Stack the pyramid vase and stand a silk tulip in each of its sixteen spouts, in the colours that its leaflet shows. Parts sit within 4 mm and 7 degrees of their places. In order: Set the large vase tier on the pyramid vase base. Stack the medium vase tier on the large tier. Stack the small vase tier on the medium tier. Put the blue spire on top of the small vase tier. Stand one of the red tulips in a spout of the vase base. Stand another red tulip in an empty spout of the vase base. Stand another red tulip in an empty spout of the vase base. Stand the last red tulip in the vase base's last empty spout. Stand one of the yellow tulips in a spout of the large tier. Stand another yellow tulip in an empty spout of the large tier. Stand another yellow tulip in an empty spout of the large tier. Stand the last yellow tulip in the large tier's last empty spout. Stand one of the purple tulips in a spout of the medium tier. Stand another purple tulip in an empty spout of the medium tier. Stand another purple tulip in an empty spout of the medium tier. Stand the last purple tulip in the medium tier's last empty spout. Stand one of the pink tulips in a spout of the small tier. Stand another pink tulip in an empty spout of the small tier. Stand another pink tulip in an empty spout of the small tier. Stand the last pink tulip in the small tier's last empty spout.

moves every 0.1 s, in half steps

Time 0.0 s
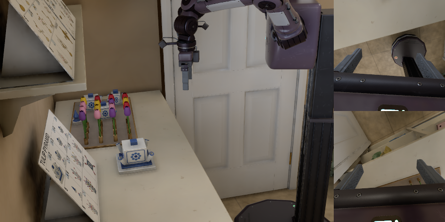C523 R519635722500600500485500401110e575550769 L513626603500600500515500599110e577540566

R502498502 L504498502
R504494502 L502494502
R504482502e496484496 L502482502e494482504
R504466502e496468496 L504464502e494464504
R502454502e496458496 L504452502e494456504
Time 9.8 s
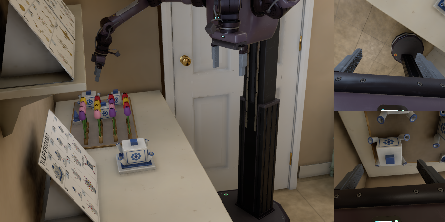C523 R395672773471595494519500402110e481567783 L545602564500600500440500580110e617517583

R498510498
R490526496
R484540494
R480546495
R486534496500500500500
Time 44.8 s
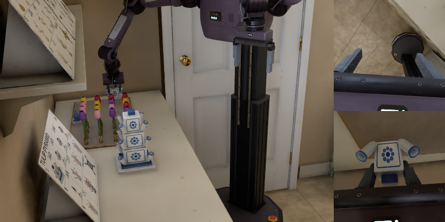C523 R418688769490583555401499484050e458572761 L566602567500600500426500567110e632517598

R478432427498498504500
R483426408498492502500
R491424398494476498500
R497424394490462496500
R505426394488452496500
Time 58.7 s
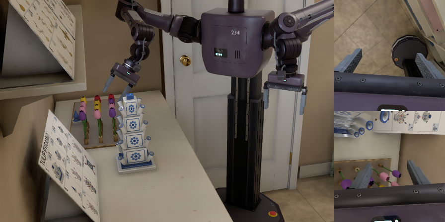C523 R436648638444577470428437471072e450575725 L593641567500600500414500551110e653556611

R498486502
R494470502500500502500
R486456504500500504500
R472452505500500506500
R452454507500500510500
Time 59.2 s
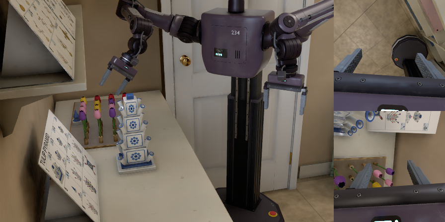C523 R432640638442576470430435470072e451574727 L594641567500600500414500551110e653556611

R432460510500500514500
R406472517503500518500
R387486524503500522500
R379508532503500526500
R379526538501502524500e495576546
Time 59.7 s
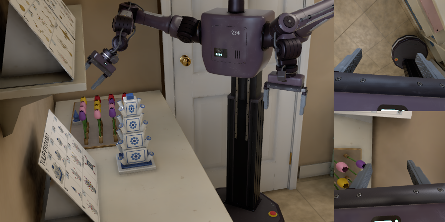C523 R406635643429565472443424469072e450582736 L593641567500600500414500551110e653556611

R387542547490510514500e500586552
R398556557478520505500
R420556555464532491500
R444552550451542479500
R461548545447546472500
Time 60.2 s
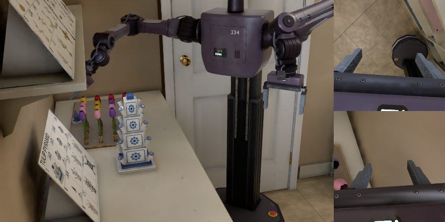C523 R380649656424560475437422503072e452597748 L593641567500600500414500551110e653556611

R471544543449546470500
R479540541451548469500
R483538541453550467500
R487534540455550467500
R491530540457552467500
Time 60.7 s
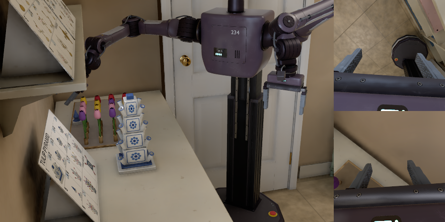C523 R373660668433571478435459564072e453599751 L593641567500600500414500551110e653556611

R495530540459554467500
R497528540461554467500
R499526542465556467500
R501524542467558467500
R503522540469560467500
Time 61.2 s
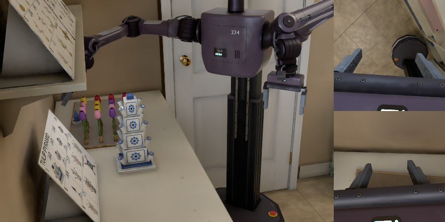C523 R372669679448583482474505596072e453599751 L593641567500600500414500551110e653556611

R503520542471562465500
R505518542473562465500
R507518542477562467500
R509516544481564467500
R509516546483566467500
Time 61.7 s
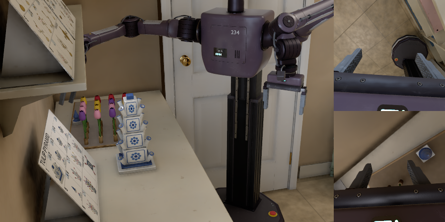C523 R373675691468594486538527588072e452598748 L593641567500600500414500551110e653556611

R509514546485566466500e489486470 Le496500498
R511514548489566466500
R511510548493566468500
R514514550497562468500
R511514544499548472500
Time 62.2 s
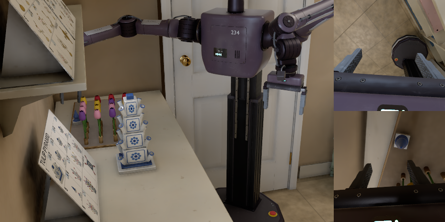C523 R375679704491599490589513544072e449596739 L593641567500600500414500551110e653556611

R509516538501532478500
R509520530502516486500
R509524522500506492500
R506522514500502496500
R504514506500500498500
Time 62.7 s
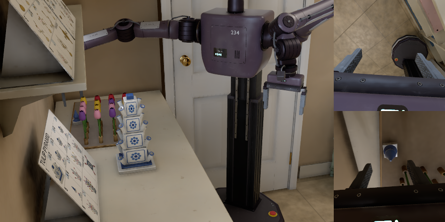C523 R376686711503600491596500529072e446599729 L593641567500600500414500551110e653556611

R504506502
hold
hold
hold
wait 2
R506496500
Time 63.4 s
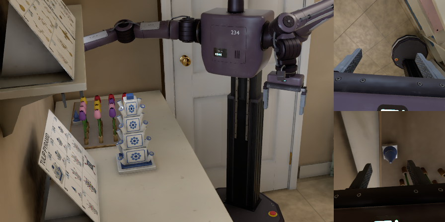C523 R376687711503600491596500529072e446600728 L593641567500600500414500551110e653556611

hold
hold
hold
R506514502
R506534502
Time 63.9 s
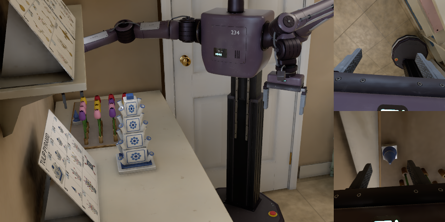C523 R377689711503600491596500529072e446600729 L593641567500600500414500551110e653556611

R506552500
R506564496
R506568496
R504560498500500500462
R504540498
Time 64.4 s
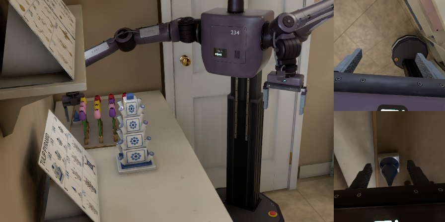C523 R377707710504600491596499529072e446609724 L593641567500600500414500551110e653556611

R504522500e502510492
hold
hold
R504496500
hold
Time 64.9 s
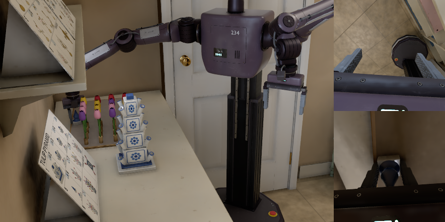C523 R377709710503600491596500529041e446610723 L593641567500600500414500551110e653556611

hold
hold
R504482500500500500490
R504462500
R504432500
R506408496
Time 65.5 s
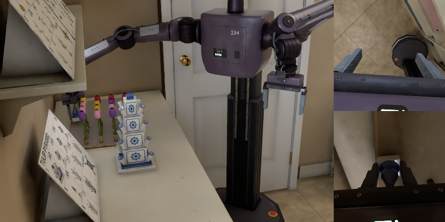C523 R377701709503600491596500529041e446605726 L593641567500600500414500551110e653556611

R506410492498500498500
R508428488
R508454488
R506476494
R504488498
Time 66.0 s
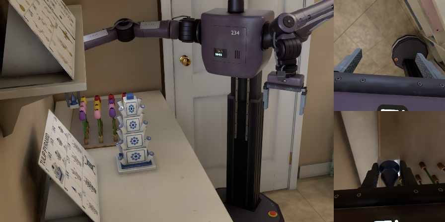C523 R378685707504599490596499529041e446598728 L593641567500600500414500551110e653556611

R504494500498500500500
hold
hold
hold
B502504495
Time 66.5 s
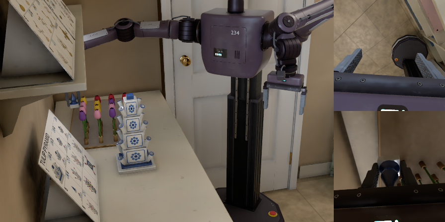C523 R377684707504599489596499529041e446598729 L593641567500600500414500551110e653556611

B505512486
B509521476
B512529468
B516536459
B519542451
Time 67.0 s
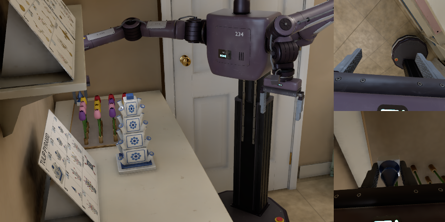C523 R387684716503599489598499520041e457598731 L587641555500600500420500559110e651556592

B522547444
B524552439
B526556434
B528559431
B529561429
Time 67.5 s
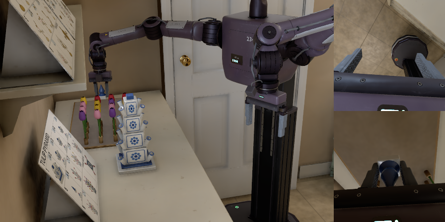C523 R412684734500599488600499495041e484598731 L567641529500600500436500577110e638556550

B529561428
B529560429
B528559431
B527556433
B525552438
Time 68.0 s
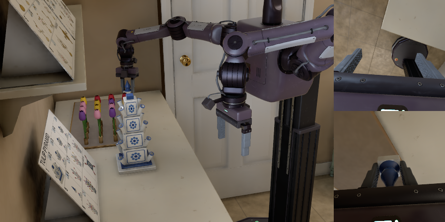C523 R444684745497599489595499469041e512598723 L538641506500600500459500591110e612556508

B522547444
B519542451
B516536459
B512529467
B509520476
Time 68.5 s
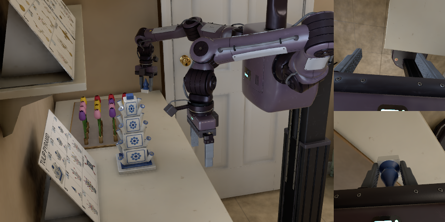C523 R466684748495599489588499452041e530598714 L517641496500600500476500597110e590556485

B505512485
hold
hold
hold
hold
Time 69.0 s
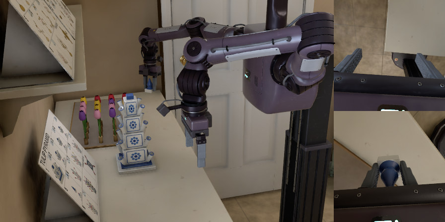C523 R469684749495599489587499450041e532598713 L514641496500600500479500598110e586556482

hold
hold
hold
hold
hold
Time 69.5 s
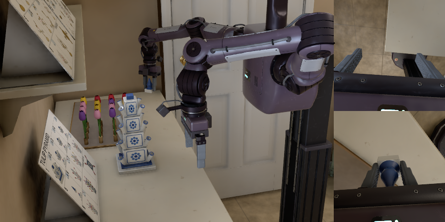C523 R469684749495599489587499450041e532598713 L513641495500600500479500598110e586556482

hold
R494494486
R485490472
R478484451502500500500
R478474431502498500500
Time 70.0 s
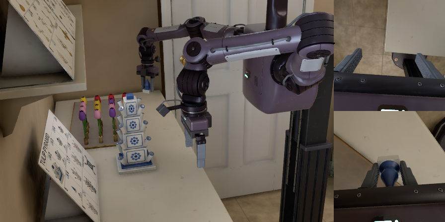C523 R466683743495599490586499450041e532597713 L513641496500600500479500598110e586556482

R481462409502490500500
R489452392502484500500
R496446384502478500500
R502444382502472500500e504476500
R506444384502470498500e496462492
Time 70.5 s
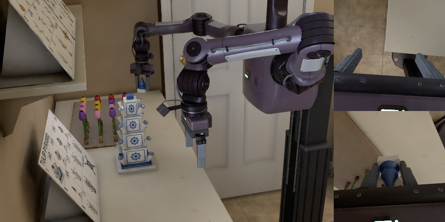C523 R462670714496600492594501465041e538593716 L513641495500600500479500598110e586556482

R508442384502470498500e488450484
R512442386500470498500e483446479
R514440385500470498500e479444473
R516442385500472498500e475446467
R514442385500474498500e473450463
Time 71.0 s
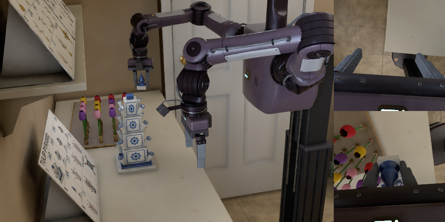C523 R465655683499600493600500493041e534579711 L513641495500600500479500598110e586556482

R512444386500474498500e469450455
R510444384498474498500e466448447
R508446384498476498500e470442439
R508448384498480500500e470442431
R504448382498484500500e474442423
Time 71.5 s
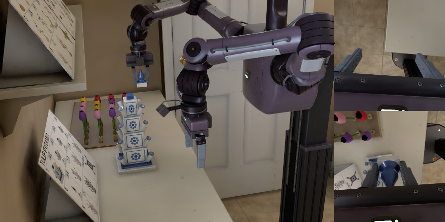C523 R467640651502600493599499516041e527564697 L513641495500600500479500598110e586556482

R498452382496490500500e469452417
R490458382496496500500e467466413
R486466384e471468405
R481476399e477476409
R478486421496500500500e478492423
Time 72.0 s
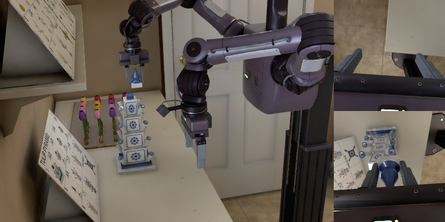C523 R463630619503600492598499521041e520553673 L513641495500600500479500598110e586556482

R478496445
R483504465
R487506482
R494508494
R500504500
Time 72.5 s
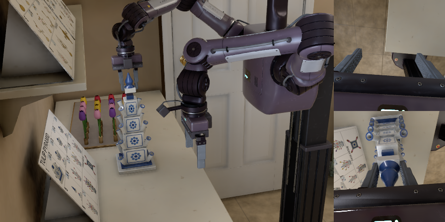C523 R459631609503600491598499521041e517554664 L513641495500600500479500598110e586556482

hold
R502498502
hold
hold
R500502508
R496508514
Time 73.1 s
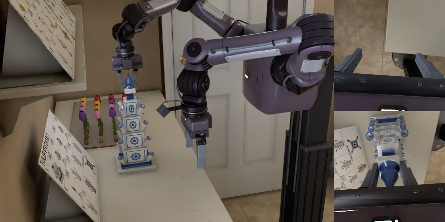C523 R458631609503600491598499521041e516555664 L513641495500600500479500598110e586556482

R498514512
R500518508
R502522506
R502522504
R502518502
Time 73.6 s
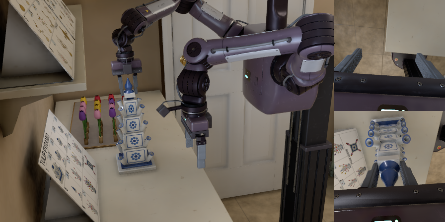C523 R458637611503600491598499521041e515557666 L513641495500600500479500598110e586556482

R502512502
R502506502
hold
hold
hold
R502500502500498500519
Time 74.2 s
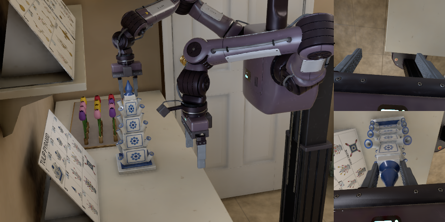C523 R458639610503600490598499521041e514558666 L513641495500600500479500598110e586556482

hold
R502500502500500500500
hold
hold
hold
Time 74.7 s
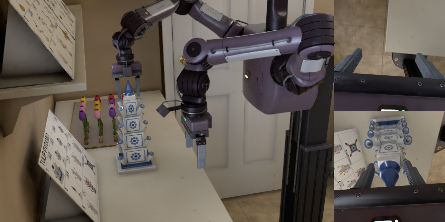C523 R457639610503600491598499521060e514558666 L513641495500600500479500598110e586556482

R504490502
R504476502
R502460502
R504448502
R502452506
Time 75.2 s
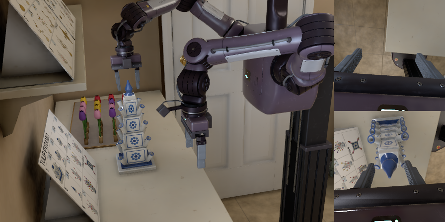C523 R458630610502600490598500521060e516555664 L513641495500600500479500598110e586556482

R498468516
R495488534498500502500
R490504556e507500532
R485516585496504502500e510506550
R481522607494508504500
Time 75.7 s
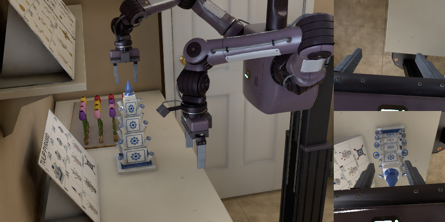C523 R454629625500599488598502519060e519554672 L513641495500600500479500598110e586556482

R480526619492518508488
R480528621490532510500
R480530621488544510500
R480530619486552508500
R478532617484554508500e530566579
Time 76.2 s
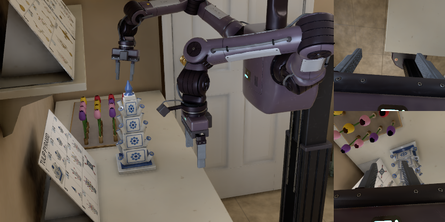C523 R448638658486597479598510481048e527565698 L513641495500600500479500598110e586556482

R474536617482556507500e528574569
R472540615480556505500e524574555
R469544613480554505500
R467550609480552503500
R463552601480548501500e498544510
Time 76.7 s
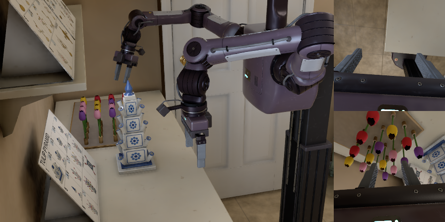C523 R439651690470591473574504433048e535583713 L513641496500600500479500598110e586556482

R463554585484538500500
R464554567492524500500
R469548543498512500500
R477542521
R484532506
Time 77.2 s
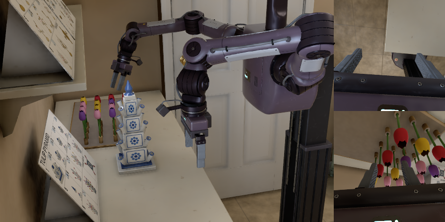C523 R430665704466590473562500422048e529590710 L513641495500600500479500598110e586556482

R492518500
R498508496
R502502496500502500500
hold
hold
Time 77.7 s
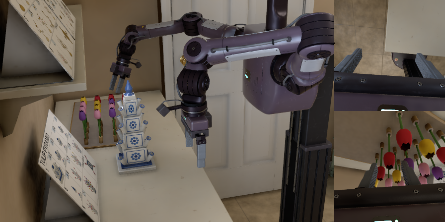C523 R429667704466590473562500421048e527591708 L513641495500600500479500598110e586556482

R496510494
R490526488
R483542483
R481548483502498500479
R490538486
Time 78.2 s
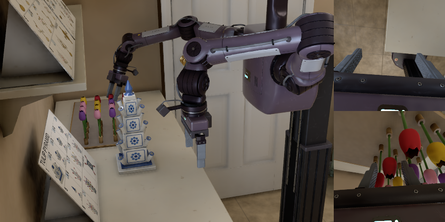C523 R424677701467590473563500422048e522594704 L513641495500600500479500598110e586556482

R496520492500500502500
hold
hold
R504496498
hold
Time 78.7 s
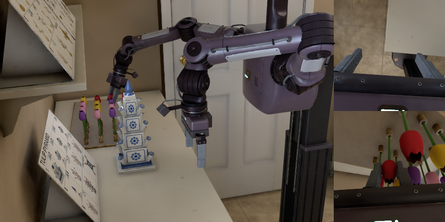C523 R424679700466590473562500422029e521596704 L513641495500600500479500598110e586556482

hold
R502498498500500500497
hold
hold
R504482500
